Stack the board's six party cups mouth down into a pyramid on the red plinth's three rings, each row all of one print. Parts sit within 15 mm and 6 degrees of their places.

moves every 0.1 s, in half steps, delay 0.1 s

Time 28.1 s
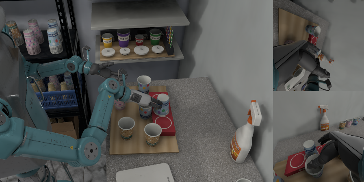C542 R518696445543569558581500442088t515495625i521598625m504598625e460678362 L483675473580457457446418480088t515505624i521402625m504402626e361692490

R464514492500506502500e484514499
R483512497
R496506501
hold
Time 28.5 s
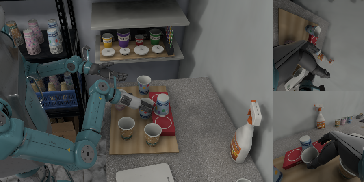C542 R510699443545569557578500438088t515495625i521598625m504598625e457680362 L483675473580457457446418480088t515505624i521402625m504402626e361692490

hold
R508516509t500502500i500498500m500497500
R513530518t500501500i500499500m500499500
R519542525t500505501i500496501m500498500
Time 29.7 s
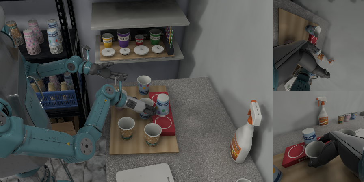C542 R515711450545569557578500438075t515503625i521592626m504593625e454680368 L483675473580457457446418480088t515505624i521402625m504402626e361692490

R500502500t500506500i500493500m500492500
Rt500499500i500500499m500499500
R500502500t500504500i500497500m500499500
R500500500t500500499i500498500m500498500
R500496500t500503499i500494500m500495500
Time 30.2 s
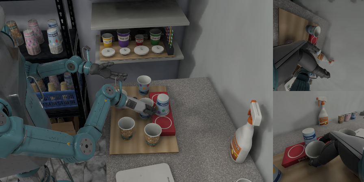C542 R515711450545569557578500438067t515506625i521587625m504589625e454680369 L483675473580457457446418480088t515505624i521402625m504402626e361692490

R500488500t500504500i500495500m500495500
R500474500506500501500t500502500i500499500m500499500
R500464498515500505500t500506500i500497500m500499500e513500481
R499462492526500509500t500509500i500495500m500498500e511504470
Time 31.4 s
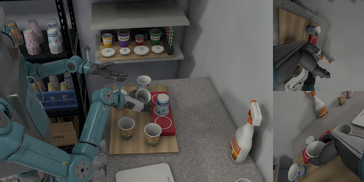C542 R510691445533534588575548454056t515511625i521582625m504583626e452686350 L483675473580457457446418480088t515505624i521402625m504402626e361692490

R480476479537500512500t500502500i500499500m500500499
R480476481537500512500
R480478481537498512500t500501500e455526476
R480478481537498512500t500503500i500497500 L503500493
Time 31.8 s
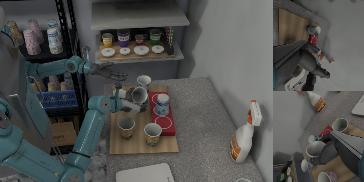C542 R506685441531515594571563467057t515511625i521582626m504583625e448690345 L483675473580457457446418480088t515505624i521402625m504402626e361692490

R480480481539500511500t500505500 L504500487
R481480483539500511500t501506499i500496499m500498500 L508500476
R481484483537498512500e445522490 L512500465
R483484483537498512500 L517500458
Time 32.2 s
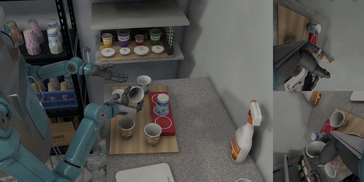C542 R502680438530491595565575487056t515511624i521582625m504583625e438694340 L484675469580458457446418480088t515505624i521402625m504402626e362693487

R483486487537500512500t500504500i499497500m500499500 L516500456
R484488489537500512500t500503500i499498500 L517500458
R486490490535498512500t500502500 L514500463
R490492492530498509500t500502500i500499500 L509500474
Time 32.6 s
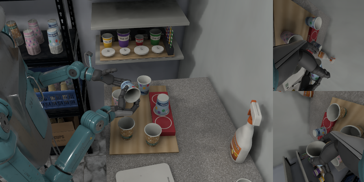C542 R498676434531469590558581508056t516511624i521582625m504583625e428698338 L487675460580457457446418480088t515505624i521402625m504402626e367697478

R493496493521500506500t500501500m500500501 L505500483
R495498497511500504500
hold
Rm500500499
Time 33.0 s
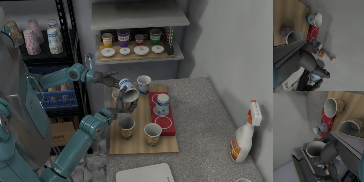C542 R497675433532459585554582519057t515511624i521582625m504583626e424698336 L488675457580457457446418480088t515505624i521402625m504402626e368698473

Ri500499500
L502500498t500497500i500504500m500502500
Rm500499500 L506500487498498498500t500492500i500509500m500508500
Rt500503500i500498500 L509502474t500488500i500513500m500511500
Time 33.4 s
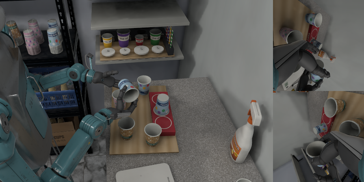C542 R497675433532459585554582519057t515510624i521582625m504583625e424698336 L489675456580457458445418481081t516502625i521406625m504405626e369699472

Rt500504500i500497500 L512502463498498498500t500489500i500512500m500511500
L513502459496498499500t500489500i500512500m500512500
L510502466t499490500i500505500m500506500e510504464
Rt499503500i500498500 L507502474498498500500t499497500i500504500m500505500e507502474
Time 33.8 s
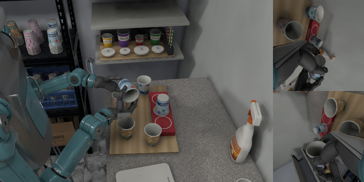C542 R497675433532459585554582519057t515511624i521582625m504583625e424698336 L491675448580455460445419482053t515488625i521420625m504419626e371700463

L505502485t500497500m500504500
Lt501500500m500501500
Rt500503500 Lt500495499i500504499m500502499
L500500500t500493499i500505500m500502499
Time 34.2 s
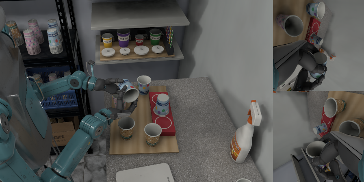C542 R497675433532459585554582519057t515511624i521582625m504583625e424698336 L492676446580455460445418482050t515486625i521422625m504420626e372700461

Li500504500m500503499
Rt501502500 Lt500493500i500505500m500505500
Ri500499500
R498500502t500501500 Lt500494500i500504500
Rt499500500i500501500m500501500 L498500502t500495499i500502499m500503499
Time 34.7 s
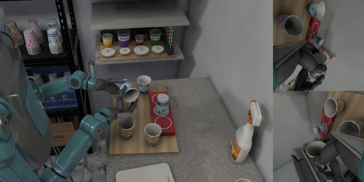C542 R497675433532459585554582519057t515511624i521582625m504583625e424698337 L492676446580455460445418482046t515485625i521425625m504422626e372700461

R498502502t499498500i500502500m500502500 Lt500496499i500501499m500502499
Rt500497500i500503500m500503500 Lt500497500
Rt500497500i500503500m500503500 Lt500498500i500500501
Rt500494500i500506500m500506500
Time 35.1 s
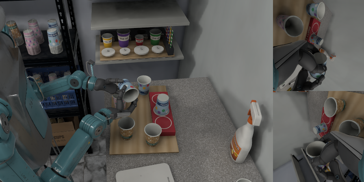C542 R497675434532459585554582519061t515509624i521584625m504585625e424698337 L492676447580455460445418482047t515485624i521425625m504422625e371700461

R503498495t500490500i500511500m500510500 L498500502i500501500
R506498487t500488500i500512500m500511500 L497500507m500501500
R510498476 L495500515509502502500t500498500
R514498467e498496478 L494500521519502505500i500499500
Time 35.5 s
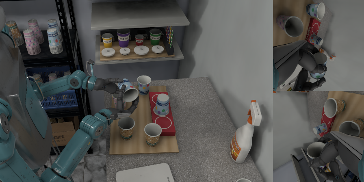C542 R498675432532459585554582519084t515497624i521597625m504596625e425698334 L491676447580456460445418481047t515486624i521425625m504422625e371700463

R516498456e490498477 L499498527528504507500i499500500
R519500446e492496465 L507498529534504508500t500496500i500501500m500502500
R517502446502502500500e500492455 L516500532538506509500t500495500i500502500
R516502452t501501500 L522502533539506511500
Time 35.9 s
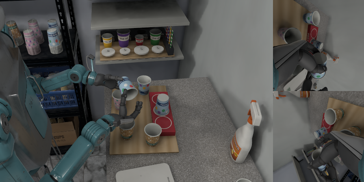C542 R501675422532459585554582519089t515495624i521598625m504598625e424697327 L492676453581470450449421465048t515485625i521424625m504421626e374698474

R514502463 L529504533539506511500
R509500472 L532504533538506509500t500497500
R503500485 L537504534538504509500t500498500i500501500
L541504535539504511500
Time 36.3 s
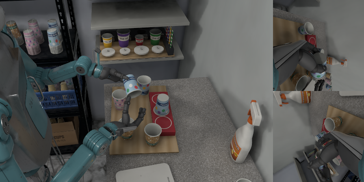C542 R503675415533458585554582519088t515496624i521598625m504598625e425695321 L497678459580489441452429449047t515485625i521424625m504421626e381694482

L545506532539506511500t499498500
L547506532539506511500e552464539
L546508530538506509500e551462533
L548508530538504509500e551464523
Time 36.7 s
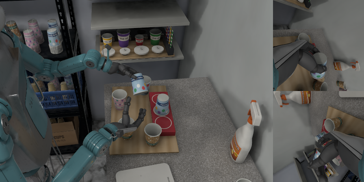C542 R503675414533458585554582519088t515496624i521598625m504598625e425695321 L507680466577515438455444430048t514486625i521424625m504421626e394686492

L549510525538504509500
L551512523539506511500t501498500
R502500500 L550514519539506511500
L550514515538504509500
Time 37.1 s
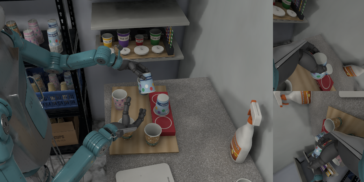C542 R503675414533458585554582519088t515496624i521598625m504598625e425695321 L518683472573538443455463419048t515486625i521424625m504421626e405679494

L547516510538504509500
L546520506538504509500t500497500
L545522500539506511500t499497499
L542524494536506510500
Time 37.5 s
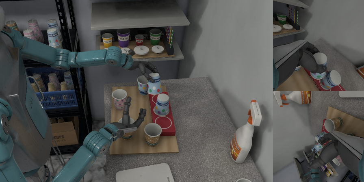C542 R504675414533458585554582519088t515496624i521598625m504598625e425695321 L526687475568555452455481413048t515486625i521424625m504422626e413674492

L533528492532504508500
L525534491525502505500t500497500
L515536493e514494485
L506538497504500501500
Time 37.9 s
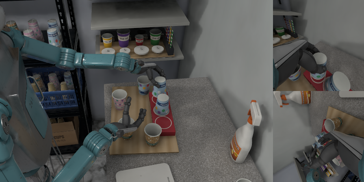C542 R504675414533458585554582519088t515496624i521598625m504598625e425695321 L534695473562570466452500412048t515486624i521424625m504422626e422670486

L500532502
L498524500
L498516498
L500512498
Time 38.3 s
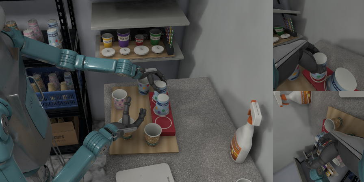C542 R504675414533458585554582519088t515496624i521598625m504598625e425695321 L534701474562571466452500412048t515486625i521424625m504422626e421671485

L500506500
hold
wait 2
L500504500m500501500
Lt500499500
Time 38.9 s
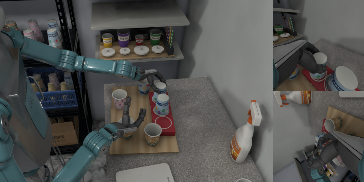C542 R504675414533458585554582519088t515496624i521598625m504598625e425695321 L534702473562570466452500412048t515486625i521424625m504422626e421671485

Lt500501500i500499500m500499500
Lt500502500i500498500m500499500
Lt500502500i500497500m500498500
Lt500503500i500497500m500497500
L498494502t500505500i500493500m500494500
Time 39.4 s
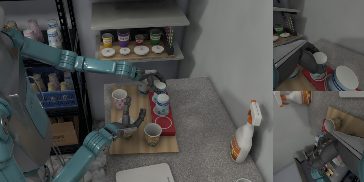C542 R504675414533458585554582519088t515496624i521598625m504598625e425695321 L534703473562571466452500412052t515488625i521422625m504420626e421671484

L494484503t500510500i500488500m500490500
L491472506t500514500i500484500m500486500
L485466509t500512500i500486500m500488500
L473470519500498500500
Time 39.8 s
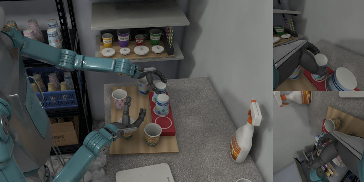C542 R504675414533458585554582519088t515496624i521598625m504598625e425695321 L533698474562571466452500412079t515501625i521407626m504407626e420671486

L461480530500494500500
L452490539500492500500
L445498545500488500500e454514539
L442504547500484498500
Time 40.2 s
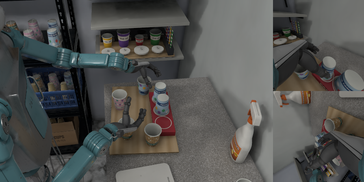C542 R504675414533458585554582519088t515496624i521598625m504598625e425695321 L524695481564571469456500410088t515505625i521401626m504402626e414673492

L440508548500484498500
L444512547500484500500
L447514544500486500500
L456514537500490500500
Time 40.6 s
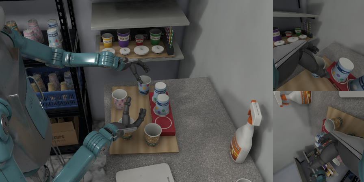C542 R504675414533458585554582519088t515496624i521598625m504598625e425695321 L512696491568570477467500406088t515505625i521401626m504402626e403677499

L467514529500494500500e467502520
L482512515500496500500
L493510505
hold
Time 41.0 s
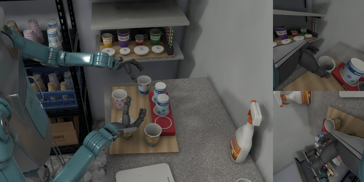C542 R504675414533458585554582519088t515496624i521598625m504598625e425695321 L506699496569570480471500404088t515505625i521401626m504402626e396678502

hold
hold
L511514496t500496500i500504500m500504500
L521530494
L531542490t501500500i500499500m500499500
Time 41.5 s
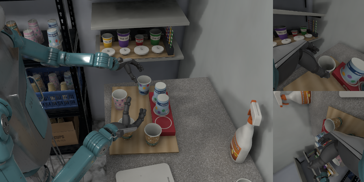C542 R504675414533458585554582519088t515496624i521598625m504598625e425695321 L506700496569570480471500404086t515504625i521403626m504403626e397678502

L533544490t500496500i500502500m500500499
L525538491t500499500i500502500
L515526495i500501500
L508512497t500494500i500504500m500503500
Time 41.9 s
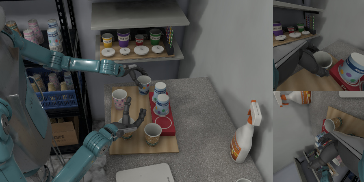C542 R504675414533458585554582519088t515496624i521598625m504598625e425695321 L513709494569570480471500404080t515500625i521406626m504405625e401680496

Lt500499500i500501500m500501500
L500500500t500502500i500499500
Lm500499500
Lt500499499i500502499m500503500
Lt500492499i500509499m500509500
